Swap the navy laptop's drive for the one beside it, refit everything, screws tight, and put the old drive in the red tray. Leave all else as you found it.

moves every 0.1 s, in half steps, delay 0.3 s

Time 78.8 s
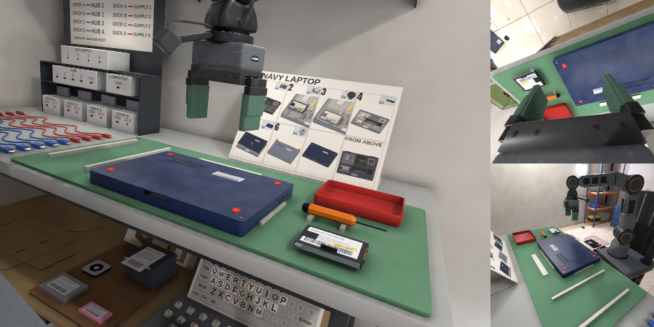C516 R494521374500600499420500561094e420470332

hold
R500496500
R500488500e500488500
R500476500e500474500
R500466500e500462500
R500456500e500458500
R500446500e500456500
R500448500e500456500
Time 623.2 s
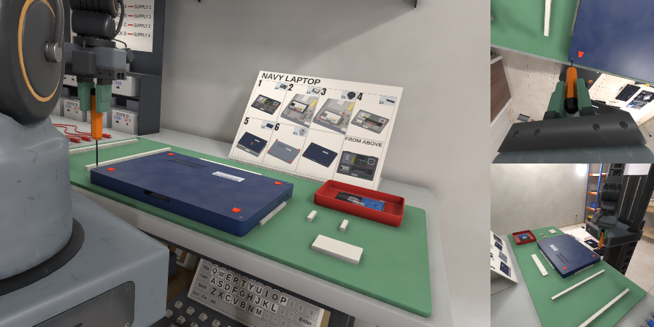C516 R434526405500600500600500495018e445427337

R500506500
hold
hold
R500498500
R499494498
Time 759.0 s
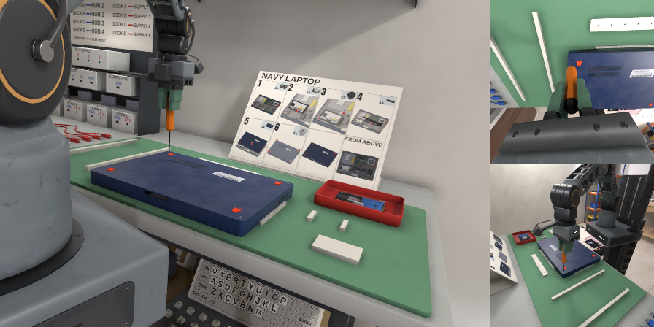C516 R458529452500600500595500469018e453451373

R500500500
R500496500500508500500
R498494501500548500500
R495494503500594500500
R492498507500618500500
R494500510500622500500
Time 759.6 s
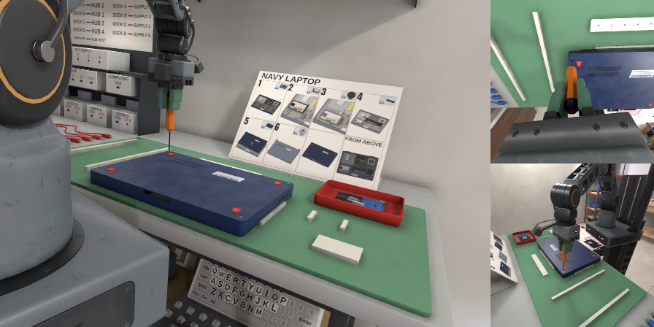C516 R458528452500600500590500457018e453451372

R498500508500622500500
R499500507500624500500
R500500509501624502500
R503500510501622502500
R505500509500622500500
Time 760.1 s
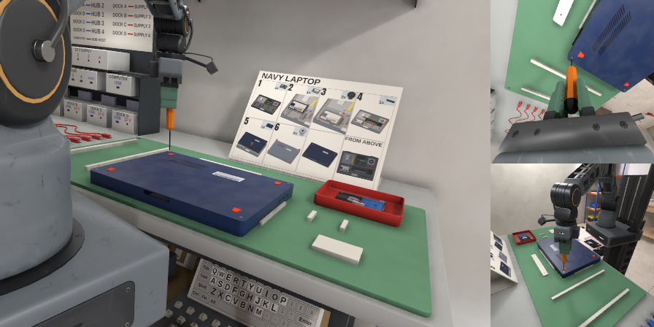C516 R457528454501600500502500400018e452452374

R506500506500624500500
R507500505500624500500
R509500504501624502500
R510500501501622502500
R511500499500622500500
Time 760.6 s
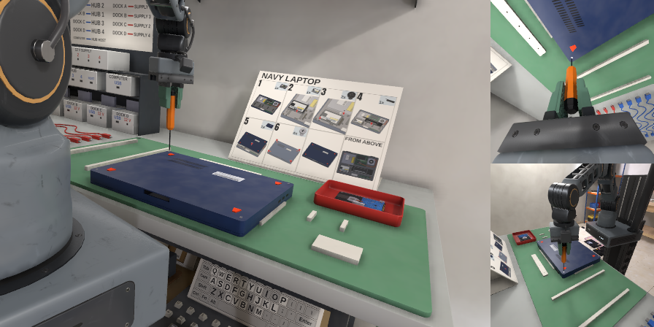C516 R458528456501600500411500455018e453454375

R510498497498624501500
R507500496498624501500
R506500494500622500500
R505500493500622500500
R504498491500624500500
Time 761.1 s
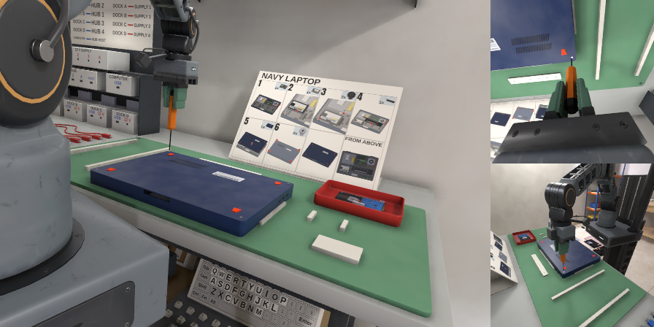C516 R461528456500600499420500561018e454454375

R503500489500624500500
R500500491500622500500
R498498492500622500500
R495500491500624500500
R493500492500624500500
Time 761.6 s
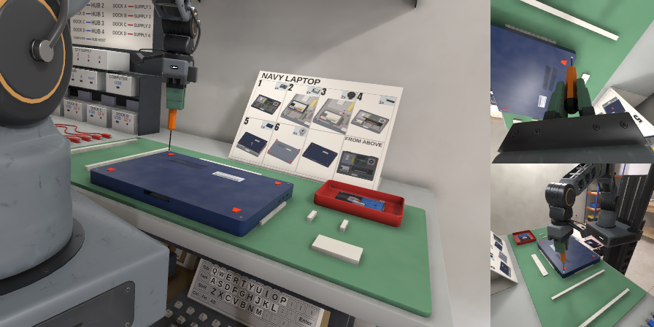C516 R461528454500600500519500598018e454452374

R492500493500624500500
R493500495500614500500
R495504498500572500500
R498506501500520500500
R504506503500456500500
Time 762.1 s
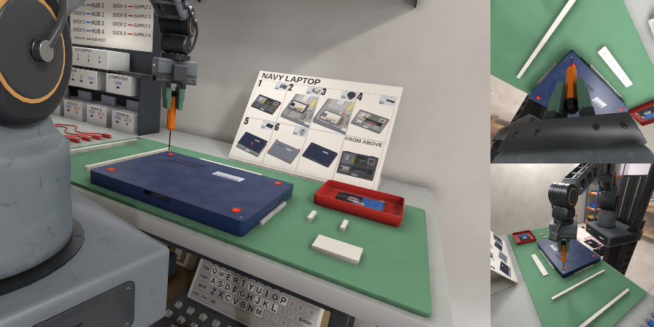C516 R460528452500600500596500527018e453451372

R508504502502406499500
R509506504502382499500
R508506507500376500500
R505506509500374500500
R503506510500374500500
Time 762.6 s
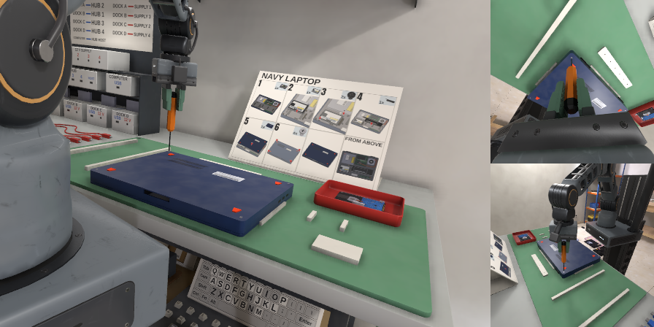C516 R460529453500600500576500565018e454451373

R501506511502374499500
R500506509500376500500
R498506508500376500500
R495506507500374500500
R494506506500374500500
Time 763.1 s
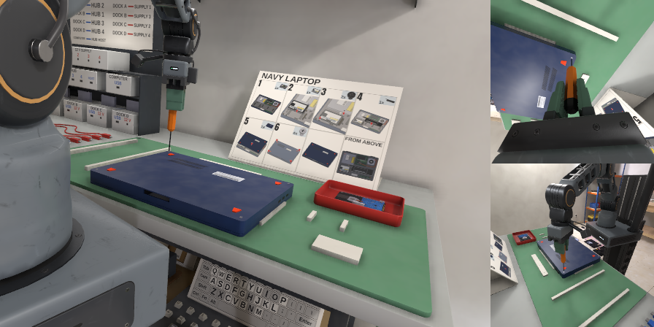C516 R461529455500600500475500597018e454453375

R493506504500374500500
R493506504500376500500
R492506502499376498500
R490506499499374498500
R491506496500374500500
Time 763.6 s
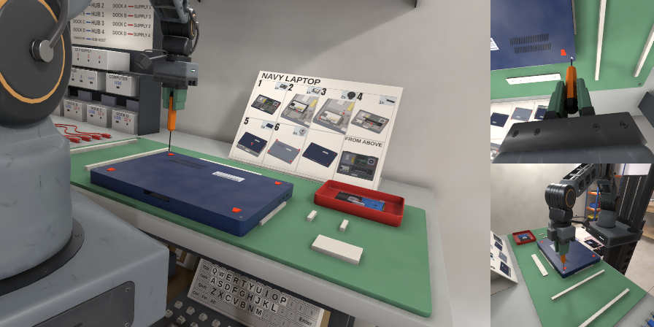C516 R460529457500600500402500519018e453455376

R493506495500374500500
R494506494500376500500
R496506493500376500500
R497506490500374500500
R500506491500374500500
